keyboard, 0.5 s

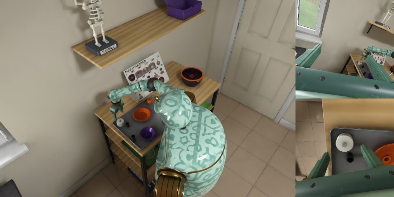R -276 1179 1045, -1 100 -1, 50 1 87, 76. L -335 790 241, -49 7 87, 86 -16 49, 110. Base. Camera 1289, -3 70 72, 100 4 0

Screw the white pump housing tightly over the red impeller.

R> d1 f30 s2
